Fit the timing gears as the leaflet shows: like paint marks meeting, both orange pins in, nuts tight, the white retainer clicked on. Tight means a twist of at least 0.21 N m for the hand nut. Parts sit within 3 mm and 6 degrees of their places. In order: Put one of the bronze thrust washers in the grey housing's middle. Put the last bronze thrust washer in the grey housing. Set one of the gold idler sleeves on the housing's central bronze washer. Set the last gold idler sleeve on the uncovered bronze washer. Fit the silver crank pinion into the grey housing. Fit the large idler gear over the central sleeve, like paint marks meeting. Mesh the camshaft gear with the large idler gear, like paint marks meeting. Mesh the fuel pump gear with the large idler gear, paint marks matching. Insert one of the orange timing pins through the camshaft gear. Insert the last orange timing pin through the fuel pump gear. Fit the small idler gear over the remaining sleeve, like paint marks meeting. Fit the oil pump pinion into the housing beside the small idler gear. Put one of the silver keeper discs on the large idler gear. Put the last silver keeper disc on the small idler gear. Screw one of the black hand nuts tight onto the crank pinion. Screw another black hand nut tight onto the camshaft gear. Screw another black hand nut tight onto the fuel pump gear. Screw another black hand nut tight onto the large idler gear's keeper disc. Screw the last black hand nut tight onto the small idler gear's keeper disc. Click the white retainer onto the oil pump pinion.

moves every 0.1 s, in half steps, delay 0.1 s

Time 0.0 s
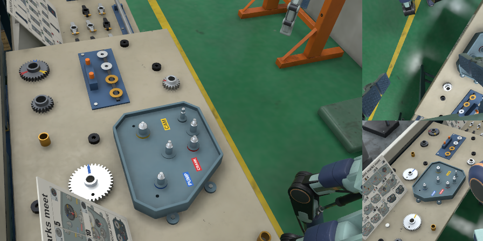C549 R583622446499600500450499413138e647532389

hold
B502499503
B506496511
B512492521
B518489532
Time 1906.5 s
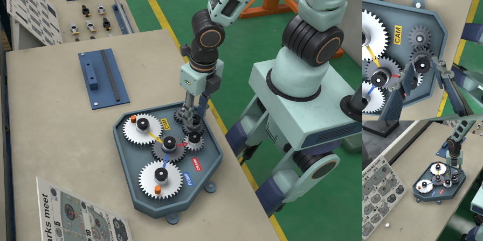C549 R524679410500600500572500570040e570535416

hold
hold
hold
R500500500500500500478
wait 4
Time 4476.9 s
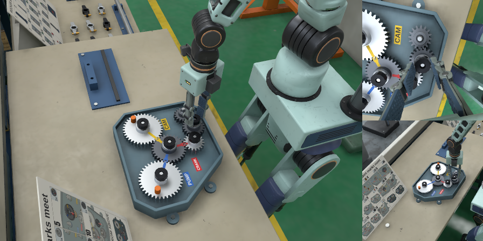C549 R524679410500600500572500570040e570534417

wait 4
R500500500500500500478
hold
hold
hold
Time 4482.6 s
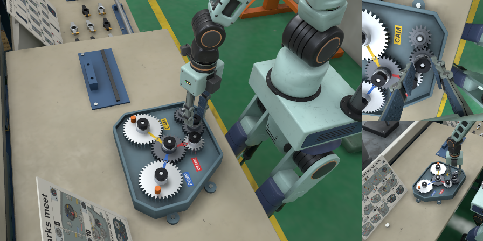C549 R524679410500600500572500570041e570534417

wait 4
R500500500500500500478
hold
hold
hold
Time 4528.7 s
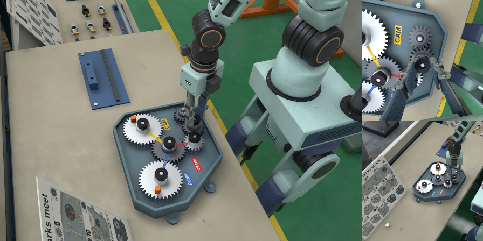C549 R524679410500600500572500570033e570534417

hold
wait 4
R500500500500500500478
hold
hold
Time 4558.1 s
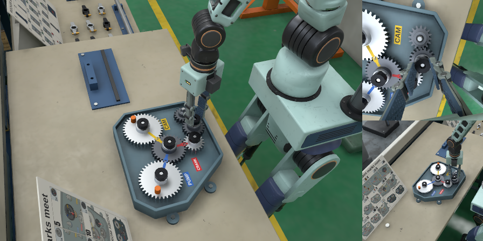C549 R524679410500600500572500570031e570534417

hold
hold
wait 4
R500500500500500500478
hold
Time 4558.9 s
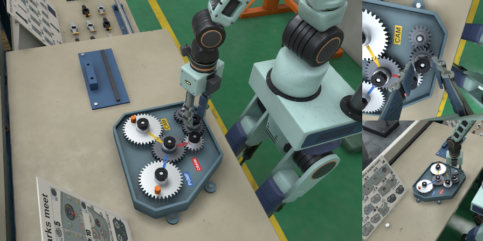C549 R524679410500600500572500570041e570534417

hold
hold
hold
hold
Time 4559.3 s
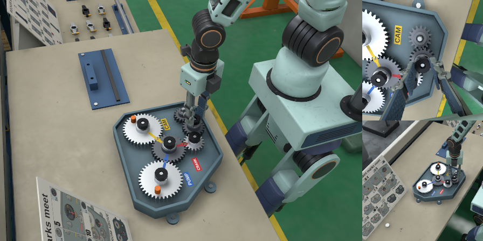C549 R524679410500600500572500570032e570534417

hold
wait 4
R500500500500500500515
R500500500500500500509
hold
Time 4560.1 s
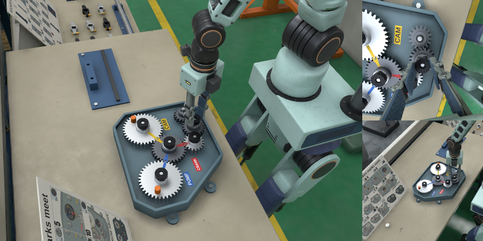C549 R524679410500600500572500570035e570534417

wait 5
R500500500500500500478
hold
hold
hold
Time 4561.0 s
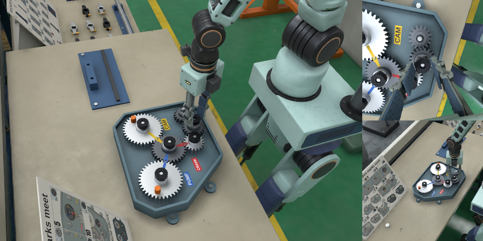C549 R524679410500600500572500570033e570534417

hold
hold
hold
hold
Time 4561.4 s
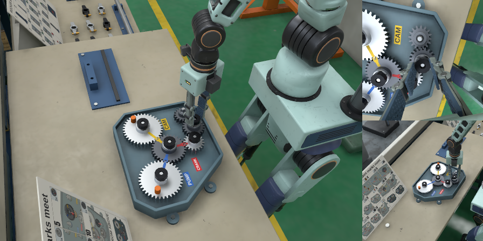C549 R524679410500600500572500570031e570534417

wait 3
R500500500500500500515
R500500500500500500509
hold
hold
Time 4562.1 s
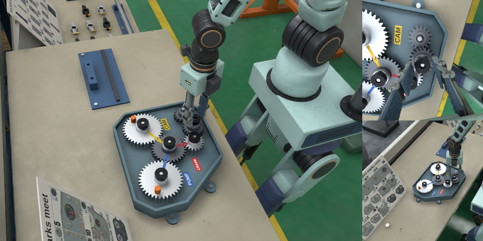C549 R524679410500600500572500570040e570534417

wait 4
R500500500500500500478
hold
hold
hold
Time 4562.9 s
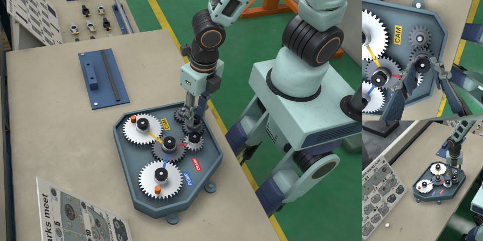C549 R524679410500600500572500570032e570534417

hold
hold
hold
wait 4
R500500500500500500515
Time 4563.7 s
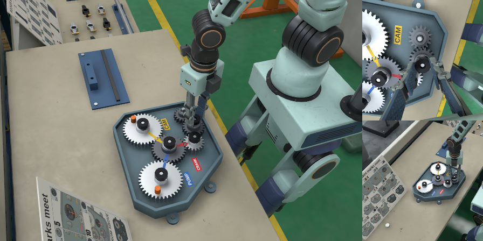C549 R524679410500600500572500570031e570534417

R500500500500500500509
hold
hold
hold
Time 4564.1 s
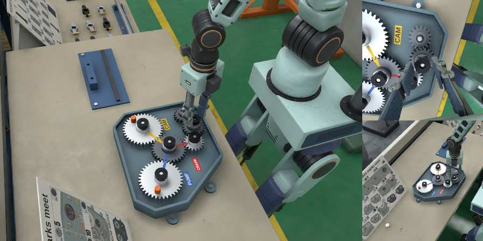C549 R524679410500600500572500570041e570534417

hold
hold
hold
R500500500500500500478
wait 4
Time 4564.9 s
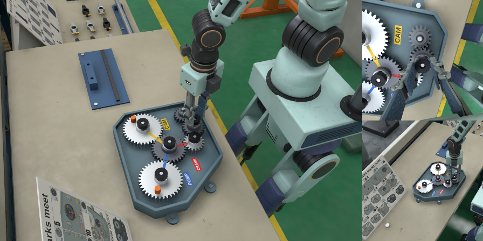C549 R524679410500600500572500570032e570534417

hold
hold
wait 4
R500500500500500500515
R500500500500500500509
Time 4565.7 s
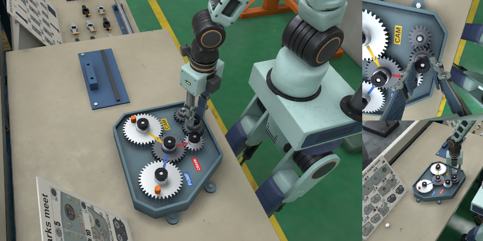C549 R524679410500600500572500570031e570534417

hold
hold
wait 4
R500500500500500500478
hold
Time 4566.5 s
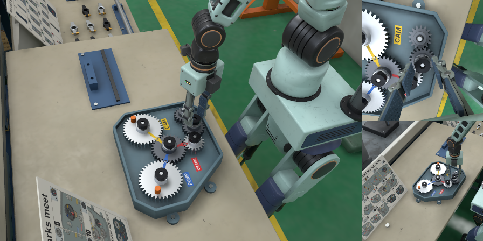C549 R524679410500600500572500570041e570534417

hold
hold
hold
hold
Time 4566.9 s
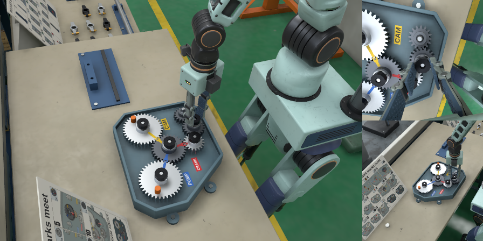C549 R524679410500600500572500570032e570534417

hold
hold
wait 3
R500500500500500500515
R500500500500500500509
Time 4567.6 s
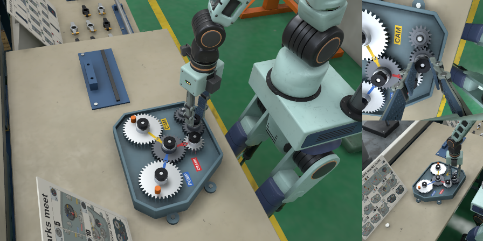C549 R524679410500600500572500570032e570534417

hold
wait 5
R500500500500500500478
hold
hold
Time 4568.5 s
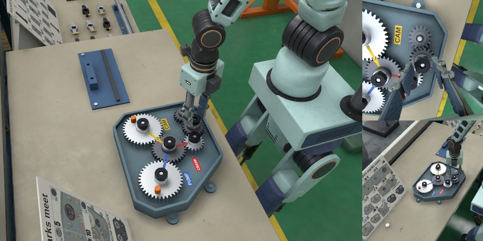C549 R524679410500600500572500570040e570534417

hold
hold
hold
hold
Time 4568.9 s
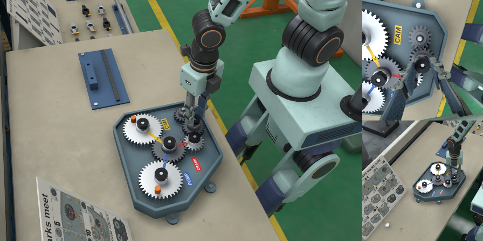C549 R524679410500600500572500570032e570534417

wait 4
R500500500500500500515
R500500500500500500509
hold
hold
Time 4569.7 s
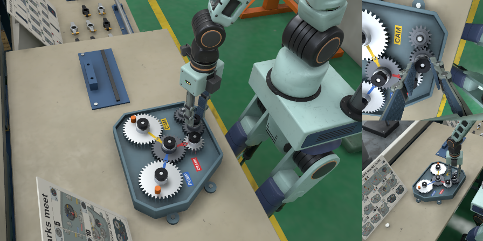C549 R524679410500600500572500570037e570534417

hold
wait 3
R500500500500500500478
hold
hold
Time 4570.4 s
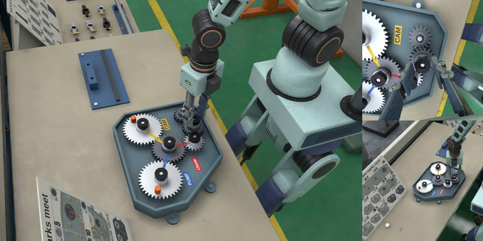C549 R524679410500600500572500570036e570534417

hold
hold
hold
hold
